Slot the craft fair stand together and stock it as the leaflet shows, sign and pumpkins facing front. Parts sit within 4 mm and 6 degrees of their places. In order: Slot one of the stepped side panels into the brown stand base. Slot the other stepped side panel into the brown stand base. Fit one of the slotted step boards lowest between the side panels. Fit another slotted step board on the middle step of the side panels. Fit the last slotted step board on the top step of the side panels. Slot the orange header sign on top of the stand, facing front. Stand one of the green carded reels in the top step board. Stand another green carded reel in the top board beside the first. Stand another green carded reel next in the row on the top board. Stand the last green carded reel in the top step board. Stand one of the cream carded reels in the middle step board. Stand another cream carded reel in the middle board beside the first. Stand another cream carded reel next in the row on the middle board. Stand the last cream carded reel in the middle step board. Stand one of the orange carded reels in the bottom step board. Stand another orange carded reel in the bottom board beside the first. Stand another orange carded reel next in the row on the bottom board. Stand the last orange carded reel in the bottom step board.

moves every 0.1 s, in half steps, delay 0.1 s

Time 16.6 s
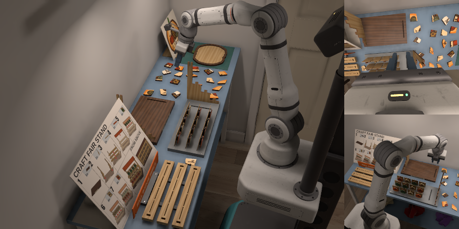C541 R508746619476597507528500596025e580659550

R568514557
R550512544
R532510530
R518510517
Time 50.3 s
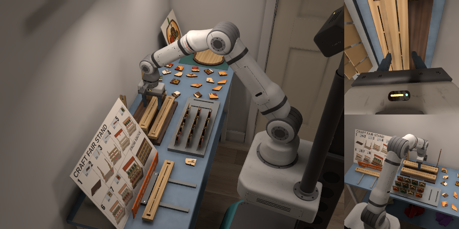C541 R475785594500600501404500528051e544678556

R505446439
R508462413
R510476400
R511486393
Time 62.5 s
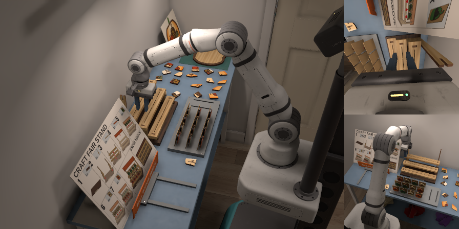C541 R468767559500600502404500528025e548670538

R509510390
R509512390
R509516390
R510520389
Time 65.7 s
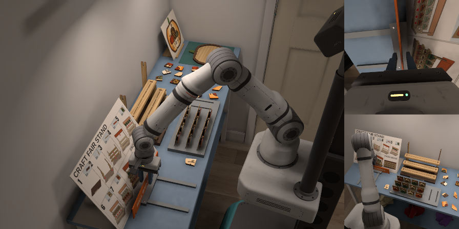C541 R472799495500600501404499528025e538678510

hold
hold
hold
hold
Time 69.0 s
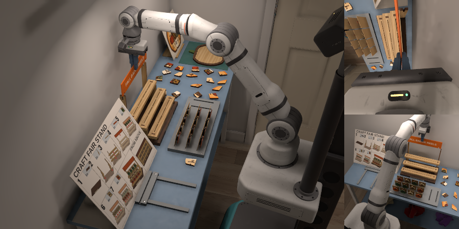C541 R458735596500600500404500528003e542679554

R493520517501500499500
R497514505
R500508500
hold
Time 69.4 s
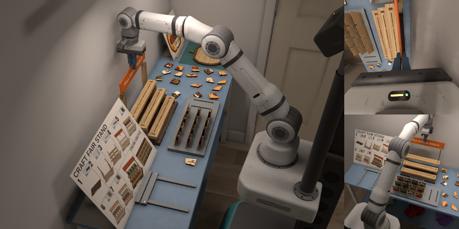C541 R457739600501600501404501528003e538684557

hold
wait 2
R499506501
R497510503
R497514503
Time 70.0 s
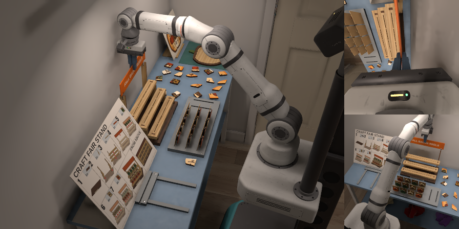C541 R457740600501600501404500528003e538684558

R500514500
R501512499
R501512499
R500510500
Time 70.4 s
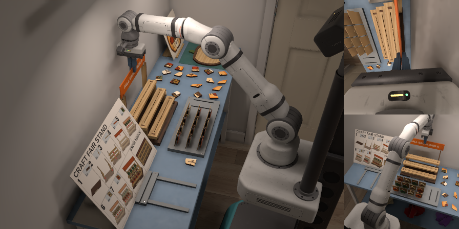C541 R457743600501600501404501528003e538684558

R500510500
R500510500
R500508500
R500506500
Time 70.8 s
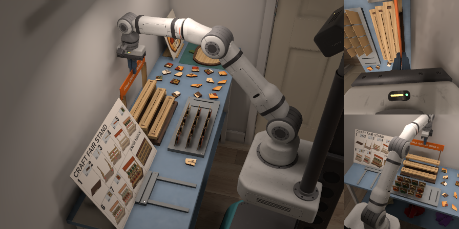C541 R457745600501600501404501528003e538684558

R501504499
R501504499
R500502500
R500504500
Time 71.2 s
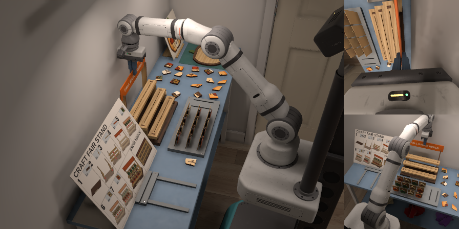C541 R457746600501600501404500528003e538684558

R501504501
R501504501
R500504500
R501508499
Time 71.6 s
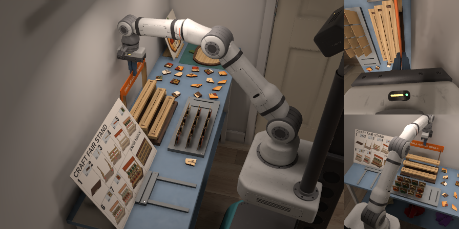C541 R457747601501600501404500528003e538684558

R501508499
R500506500
R500504500
hold
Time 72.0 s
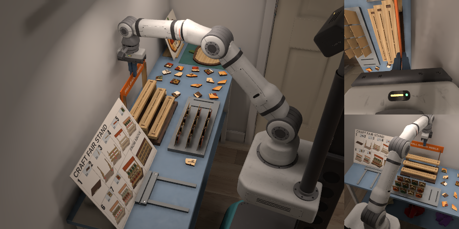C541 R457749600501600501404501528003e538684558

hold
R500500500500500500517
hold
hold
hold
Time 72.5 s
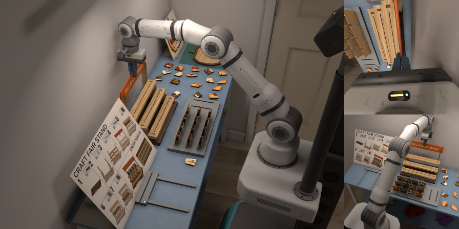C541 R457749600501600501404500528012e538684558

hold
hold
R500492500
R500478500
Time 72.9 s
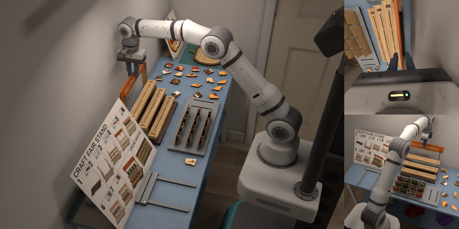C541 R456749600501600501404501528020e538684558

R501460499
R504446499
R516452488500500500506
R533474473
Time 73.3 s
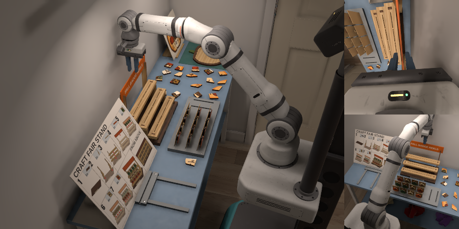C541 R458740600501600501404500528023e539683557

R553500455501500501500
R570522443500500503500
R580538436500500503500
R581548435500500503500
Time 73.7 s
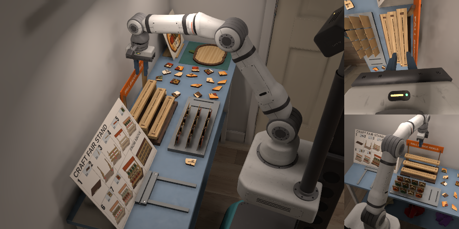C541 R469742590499600501404499528026e549673551

R580552436
R578554438501500501500
R577558439503500503500
R576560438501500504500
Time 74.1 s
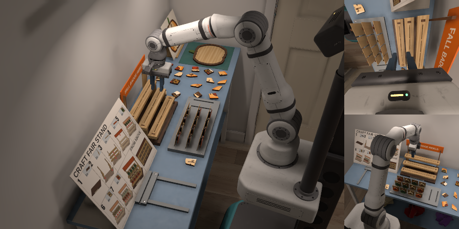C541 R485753577497600502404497528026e563663542

R575560440
R574560442500500503500
R574564442
R573566440501498501500
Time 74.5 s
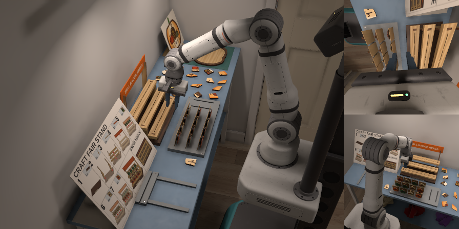C541 R502768563494600503404494528026e576657535

R568566444501500501500
R562564450500500503500
R550556460
R533544473
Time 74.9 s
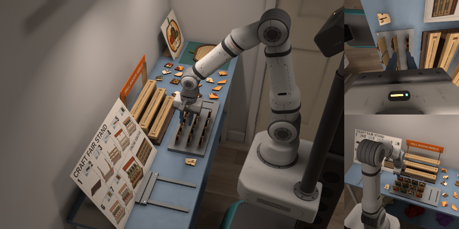C541 R514781553493600504404492527026e579656532

R516532485
R506522495
R503512497
R500504500
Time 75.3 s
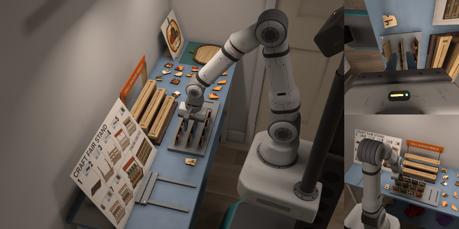C541 R517786551493600503404492528026e577657532

hold
hold
R500500500
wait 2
R499514501
R499528501
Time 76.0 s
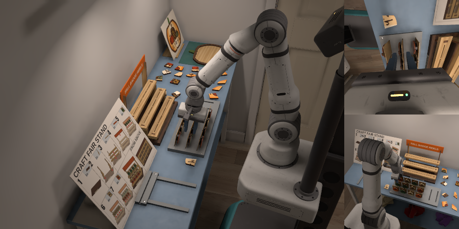C541 R517787551493600503404492528026e576657533

R499534501
R497530500
R500518500
R500508500
